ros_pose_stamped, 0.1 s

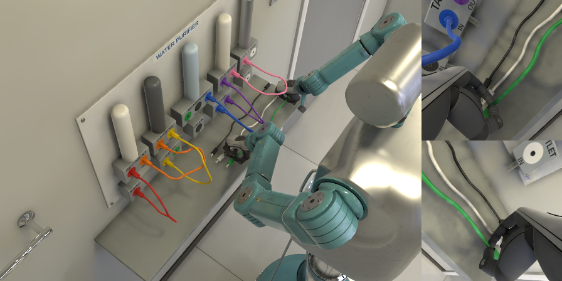R 431 -373 918, 0 -26 -97, 100 1 0, 0, tips 18 35 107, 20 51 108, 7 44 68. L 431 -30 918, 1 26 -97, -100 1 -1, 0, tips 18 -37 106, 19 -54 108, 7 -45 63. Base. Camera -45 726 2273, 35 -47 -81, -80 -61 0
right_pose: {position: {x: 0.4310, y: -0.3728, z: 0.9176}, orientation: {x: 0.699, y: 0.703, z: -0.094, w: 0.091}}
right_gripper: {position: 0.0000}
right_thumb: {thumb_x: 0.0185, thumb_y: 0.0348, thumb_z: 0.1066}
right_index: {index_x: 0.0196, index_y: 0.0514, index_z: 0.1082}
right_middle: {middle_x: 0.0069, middle_y: 0.0437, middle_z: 0.0678}
left_pose: {position: {x: 0.4312, y: -0.0303, z: 0.9184}, orientation: {x: -0.697, y: 0.705, z: 0.090, w: 0.095}}
left_gripper: {position: 0.0000}
left_thumb: {thumb_x: 0.0180, thumb_y: -0.0375, thumb_z: 0.1060}
left_index: {index_x: 0.0189, index_y: -0.0537, index_z: 0.1075}
left_middle: {middle_x: 0.0067, middle_y: -0.0446, middle_z: 0.0630}
base: {forward: 0.0000, left: 0.0000, turn_left: 0.000}

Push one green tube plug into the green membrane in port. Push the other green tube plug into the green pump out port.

right_pose: {position: {x: 0.4315, y: -0.3724, z: 0.9178}, orientation: {x: 0.699, y: 0.703, z: -0.094, w: 0.092}}
right_thumb: {thumb_x: 0.0184, thumb_y: 0.0428, thumb_z: 0.1026}
right_index: {index_x: 0.0206, index_y: 0.0434, index_z: 0.1032}
right_middle: {middle_x: 0.0069, middle_y: 0.0437, middle_z: 0.0648}
left_pose: {position: {x: 0.4311, y: -0.0303, z: 0.9184}, orientation: {x: -0.697, y: 0.705, z: 0.090, w: 0.095}}
left_thumb: {thumb_x: 0.0185, thumb_y: -0.0433, thumb_z: 0.1035}
left_index: {index_x: 0.0198, index_y: -0.0477, index_z: 0.1041}
left_middle: {middle_x: 0.0067, middle_y: -0.0446, middle_z: 0.0627}
base: {forward: 0.0000, left: 0.0001, turn_left: 0.000}
